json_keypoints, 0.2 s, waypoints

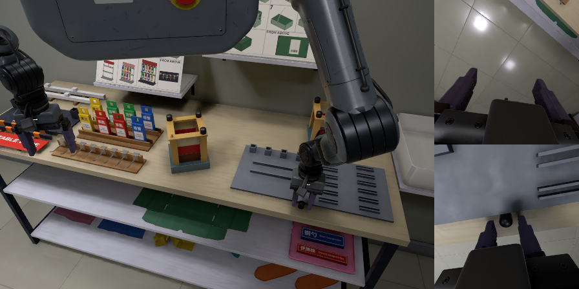R 81 -388 807, 0 0 -100, -40 -92 -1, 37. L 150 320 1050, 0 0 -100, 0 -100 0, 94. Base. Camera -544 -45 1555, 79 -9 -61, -12 -99 -1
{"right": {"points": [81.1, -388.3, 927.1, 92.9, -361.6, 807.3, 70.0, -414.0, 807.0]}, "left": {"points": [150.2, 320.3, 1170.3, 150.2, 263.3, 1050.3, 150.2, 377.3, 1050.3]}, "base": [0.0, 0.0, 0.000]}

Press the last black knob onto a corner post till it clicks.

{"right": {"points": [81.1, -387.1, 916.0, 92.5, -360.8, 796.0, 70.4, -413.6, 796.0]}, "left": {"points": [150.3, 319.9, 1170.8, 150.2, 262.9, 1050.8, 150.2, 376.9, 1050.8]}, "base": [0.2, -0.1, 0.001]}
